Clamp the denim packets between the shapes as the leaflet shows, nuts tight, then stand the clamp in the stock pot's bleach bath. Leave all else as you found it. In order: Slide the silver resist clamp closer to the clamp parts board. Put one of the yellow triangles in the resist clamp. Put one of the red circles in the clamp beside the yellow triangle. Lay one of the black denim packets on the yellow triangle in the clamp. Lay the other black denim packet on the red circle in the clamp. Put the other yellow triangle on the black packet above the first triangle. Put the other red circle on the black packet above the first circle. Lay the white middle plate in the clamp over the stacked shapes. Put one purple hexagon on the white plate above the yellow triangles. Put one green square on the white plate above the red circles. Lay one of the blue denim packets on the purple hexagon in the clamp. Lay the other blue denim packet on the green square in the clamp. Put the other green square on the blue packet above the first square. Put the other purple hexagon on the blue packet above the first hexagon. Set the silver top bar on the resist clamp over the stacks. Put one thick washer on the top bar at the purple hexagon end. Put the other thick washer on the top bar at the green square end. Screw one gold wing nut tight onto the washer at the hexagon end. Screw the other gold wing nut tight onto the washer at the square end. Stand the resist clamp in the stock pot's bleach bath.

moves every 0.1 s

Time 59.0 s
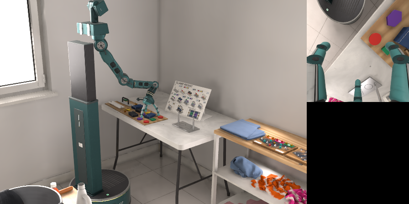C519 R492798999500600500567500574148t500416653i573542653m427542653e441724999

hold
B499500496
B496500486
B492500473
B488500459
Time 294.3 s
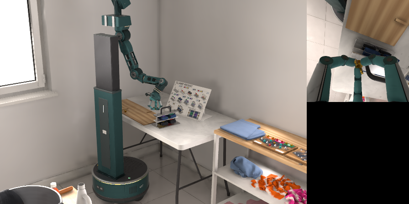C519 R507791999500600500590500543013t500487636i514508636m487508636e466722999

R507499481499496500500i491498494m508498495
R504500490i491498494m509498495
R502500497i491498495m508498495
R500500500i491498495m508498495
Ri491498495m508498495
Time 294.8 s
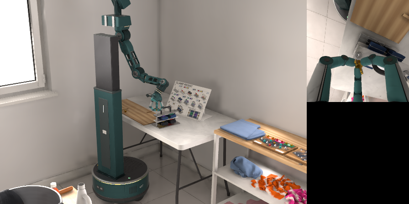C519 R509791999500600500589500546013t500487636i514508636m487507636e469720999

Rt500501499i491498494m508498495
R500506501500499499500i491498494m508498495
R500512501i491498494m508498495
R499513501501499500500i491498495m508498496
R500510501i491498495m508498496
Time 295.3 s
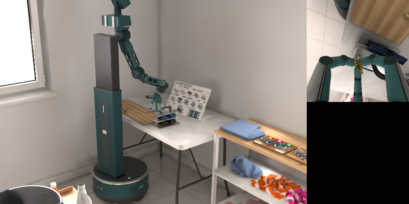C519 R508795999500600500588500547013t500487636i514508636m487507636e470720999

R500508501i491498495m508498496
R500507500i491498495m508498496
R500506500i491498495m509498496
R500505500i491498494m509498495
R500503500i491498494m509498495
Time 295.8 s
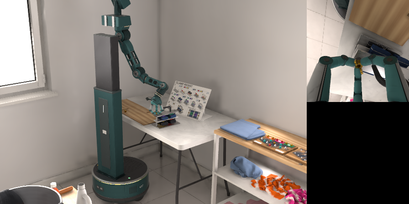C519 R508799999500600500588500547013t500487636i514508636m487507636e471719999

Ri491498494m509498495
Ri491498494m509498495
Ri491498495m509498495
Ri491498495m509498495
Ri491498495m509498495
Rt500501500i495499498m505499498
Rt500500499i499500500m501500500
Rt500499500i501500500m499500500
Rt500498500i501501500m499501500
Rt500497500i502501499m498501499
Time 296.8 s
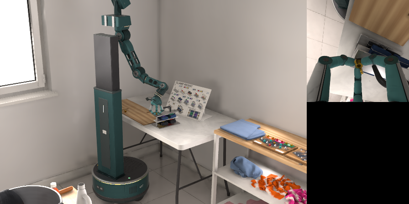C519 R508799999500600500588500547017t500485636i516509637m485508637e471719999

Rt500497500i502501499m498501499
Rt500491500i507504499m492505499
Ri506503500m491505500
Rm493504500
Rm498501501
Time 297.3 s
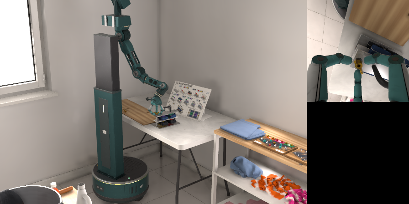C519 R508799999500600500588500547034t500475636i522513636m477513636e471719999

Rt500499501
hold
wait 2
R504497503500498500500t500494500i505503501m496502500
R508492507500496500500t500490503i510506506m491505505
R510487508500495500500t500487510i514508514m488507512
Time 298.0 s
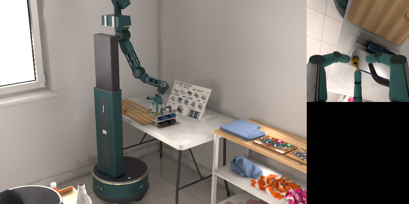C519 R511797999500600500586499551048t500468639i528516640m472516639e471719999

R509484507500495500500t500485514i515509514m488507513
R508487506500495500500t500488511i511506510m491505509
R507493505500495500500m493504505
R505498503m495503503
R503502503
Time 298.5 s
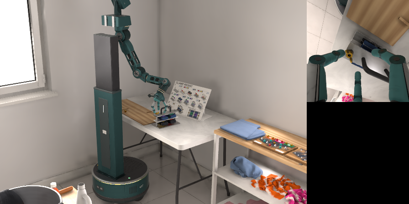C519 R514792999500600500582500557078t500454652i542524652m459524652e472720999

R500503506t500498500
R498501509
R500500514t500498501
R503501517
R509501516
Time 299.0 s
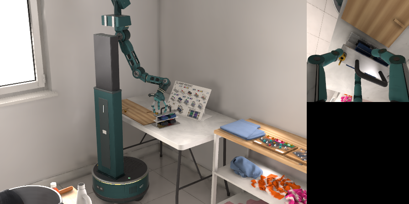C519 R515793999500600500582500557082t500449653i542524652m458524653e471721999

R515500510t500502500
R519500502t500503500
R519500495500500500500t500504499
R515500488t500505499
R510499483t500505499
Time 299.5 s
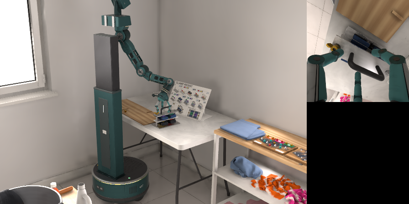C519 R523793999500600500582500557080t500452652i542524652m458524653e479716999

R502499480t500504500
R494500481
R487500487t500499501
R482500493t500496501
R480500501t500494501
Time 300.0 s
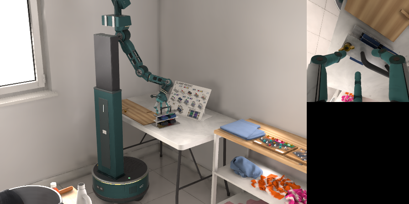C519 R519793999501600500582500557076t500458652i542524652m458524653e477716999

R481501508t500493500
R486501514t500493500
R492501519t500494500
R501501519
R509501517
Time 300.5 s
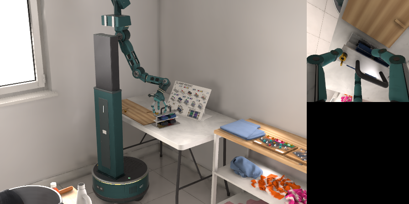C519 R515793999500600500582500557083t500447653i542524652m458524653e470721999

R515500511t500502500
R518500504t500503500
R519500496t500505500
R516500489t500506500
R511499483t500507500
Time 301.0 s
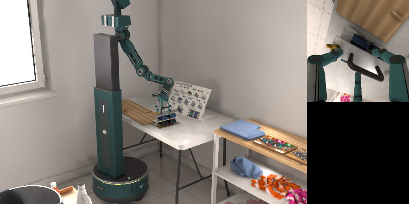C519 R523793999500600500582500557081t500451653i542524652m458524653e479716999

R504500480t500504500
R496500480
R488500484t500498500
R482500492t500497500
R480500500t500495500
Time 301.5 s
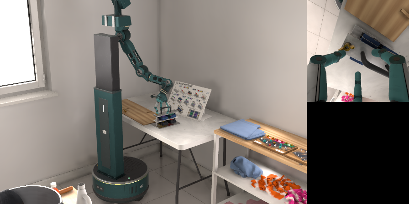C519 R519793999500600500582500557077t500456652i542524652m458524653e478716999

R482501507t500494500
R485501513t500494500
R492501518t500495500
R499501520
R508500517
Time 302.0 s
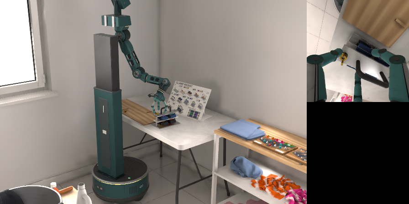C519 R515794999500600500582500557083t500448652i542524652m458524653e471721999

R513500513t500501501
R518500505t500503501
R519500498t500505501
R517500490t500506500
R513500484t500507500
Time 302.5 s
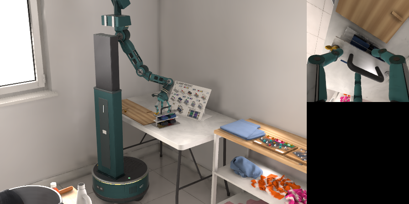C519 R522794999499600500583500556082t500450653i542524652m458524653e479716999

R505500480t500505499
R498500480
R489500484
R483500490t500497500
R481500498t500495501
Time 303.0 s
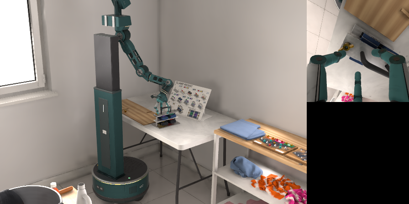C519 R519794999500600500582500557077t500457652i542524652m458524653e478716999

R481500505t500494501
R484501512t500493501
R489501517t500494500
R498501520t500496500
R506501518
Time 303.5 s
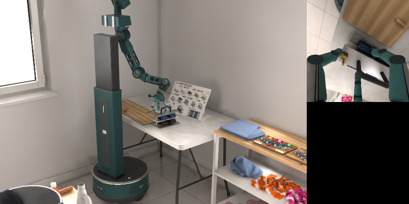C519 R515794999500600500582500557083t500448653i542524652m458524653e471721999

R513501513t500501500
R517500507t500503500
R519500499t500505500
R517500492t500506500
R513499486t500507500
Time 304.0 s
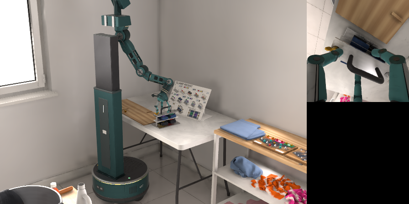C519 R522794999500600500583500556081t500450653i542524652m458524653e478717999

R508499480
R500500479t500503499
R491500482
R484500489t500498500
R480500497t500495501
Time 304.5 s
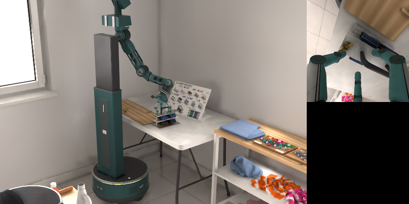C519 R519794999500600500582500557076t500457652i542524652m458524653e479715999

R481500505t500494501
R484501510t500493501
R490501509t500493501
Rt500495500
hold
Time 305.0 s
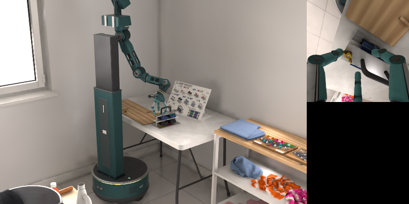C519 R514794999500600500582500557082t500449653i542524652m458524653e472720999

hold
Rt500501500
Rt500502500
R500500501t500503500
R500500504t500503500
R500500506t500503500
R500500506t500504500
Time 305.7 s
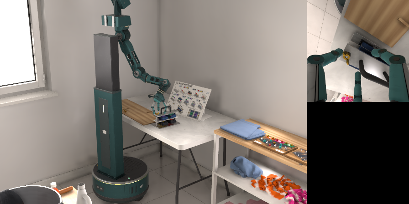C519 R514794999500600500582500557082t500449653i542524652m458524653e471720999

R501500506t500504500
R501500506t500504500
R501500506t500505500
R502500506
R503500506
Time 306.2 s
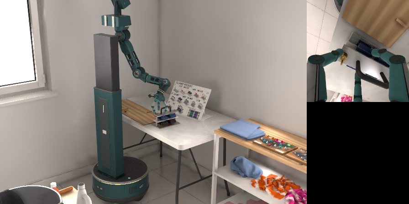C519 R515794999500600500582500557082t500450653i542524652m458524653e471721999

R503500506t500506499
R504500506
R505500506t500507499
R506500505t500508499
R506500505t500510499
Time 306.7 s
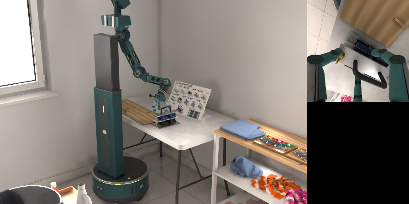C519 R516794999500600500582500557083t500447653i542524652m458524653e472720999

R500500501500500500500t500511499
Rt500512499
Rt500512499
hold
hold
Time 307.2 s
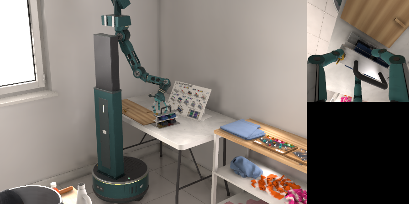C519 R515794999499600500582501557081t500451653i542524652m458524653e472720999

Rt500510499
R502499502500499500500t500504499i497498500m503498500
R501495500500497500500t500501500i492496493m508496494
R500489498500493499500t500501500i490494489m511494489
R499482495500489499500t500501500i489494485m510494486
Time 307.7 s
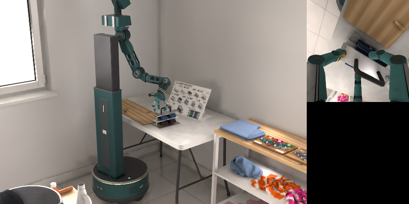C519 R515791999500600500578500563066t500451653i532519644m467519645e470721999

R496479492500485500500i490494490m510494489
R492482488500484500500t500499500i491495495m505497497
R490488486500484500500t500508499i497498500m504498500
R490498484500484500500t500519496i491495495m510494495
R491508485500484500500t500505498i498499499m500500497
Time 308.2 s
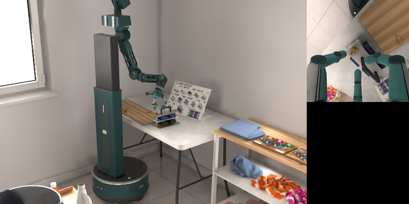C519 R511786999500600500556500583041t500463651i521512636m478513637e463724999

R493517488500484500500t500503493m501500498
R495520491500485500500t500502490m499500501
R496516494500489500500t500512487
R497511496499493500500t500512492i499499500m501499500
R499505498499496499500t500506497i491495495m508495495
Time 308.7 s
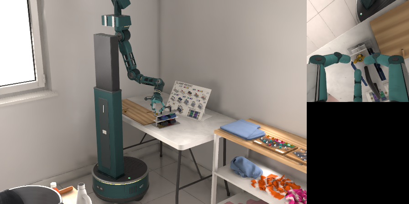C519 R509794999500600500537500593035t500473637i521512636m478513636e460725999

Rt500496500i500500501m501500500
R500500501500500500500t500501499i502501501
Rt500503499
hold
R500501499
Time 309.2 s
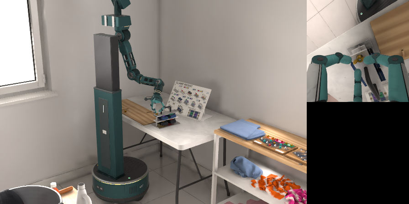C519 R509794999500600500536500593033t500475637i521512636m479512636e459725999

R499506499500499500500
R498511499500498500500
R499513499
R499511500
R500506500
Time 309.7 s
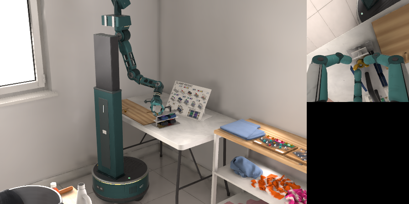C519 R508799999500600500535500594033t500475637i521512636m479512636e460725999

hold
R500500500
hold
Rt500504500i497498500m503498500
R500500500t500506500i496498500m504498500
Ri496498500m504498500
Rt500504500i496498500m504498500
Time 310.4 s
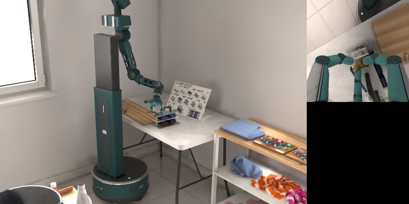C519 R508799999500600500535500594025t500480637i518511636m482510636e460725999

Rt500503500i496498500m504498500
Rt500503500i496498500m504498500
Rt500504500i496497500m500500499
Rt500504500i500500499m499500500
Rt500504499i501500499
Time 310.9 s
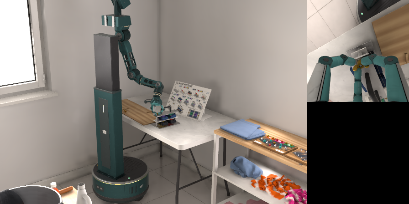C519 R508799999500600500535500594018t500485637i515509637m483510637e460725999

Rt500504500
Rt500504500
Rt500504500
Rt500504500
Rt500504500
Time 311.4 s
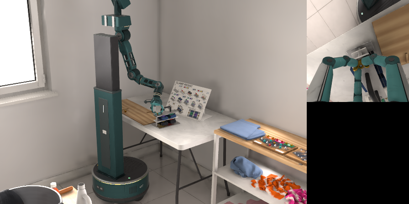C519 R508799999500600500535500594015t500491636i516509636m483510637e460725999

Rt500502500
Rt500504496i492496495m508495495
Rt500508492i486492490m515492489
Rt500511489i482490486m518489485
R500500500500501500500t500510491
R500500500500506500500t500510492
R500501500500511500500
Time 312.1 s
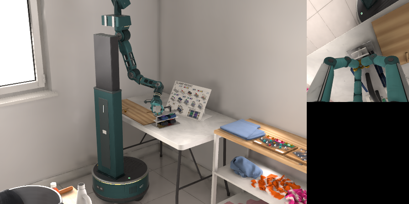C519 R508799999500600500538500592011t500494635i515509636m484509636e461725999

R499501500500516500500
R499501501500519500500
R499501501500520500500
R500501501500520500500
R500501501500520500500
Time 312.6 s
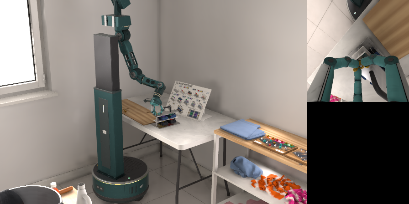C519 R507799999501600500566499575011t500494635i515509636m484509636e465723999

R500501500500520500500
R500501500500520501500
R500501500500520501500
R500501500500521500500
R500501500500521500500
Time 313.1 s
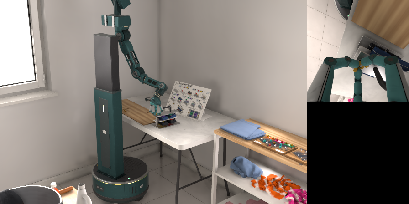C519 R507799999501600500588500548011t500495635i515508635m483510636e470720999

R501501500500521500500
R502500500500520500500t500508493i483491487
R502500500500521500500
R502500500500521500500
R502500499500518500500t500508494i483492487m520489484
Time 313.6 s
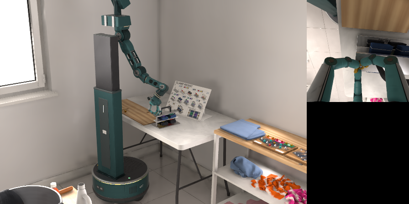C519 R506800999500600500599500514011t500495634i514508635m482510637e474717999

R502500499500516500500i484492487
R502500499500516500500i484492487
R502500498500515500500i484493487m521488483
R502500498500514500500t500507495i484493488
R502500498500513500500i484493488
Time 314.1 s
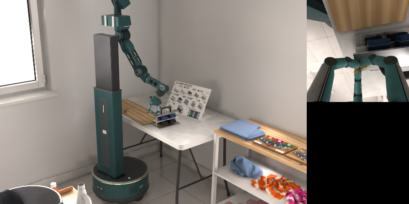C519 R507800999500600500600500490011t500495634i514508635m482510637e476715999

Ri484493488
R501500497500505499500i484493488
Ri484494488
Ri484494487
Ri484494487m521488482
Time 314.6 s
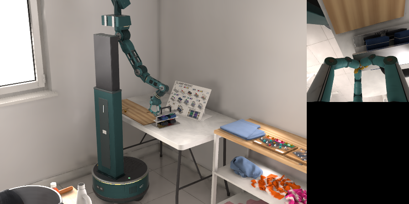C519 R507800999500600500599500485011t500495634i514508635m482510637e476714999

R500500499500500500500i484494488
Ri483494488
Rt499507496i483494488
Rt499506496i483494488
R500500500500500500500t499506496i483495488
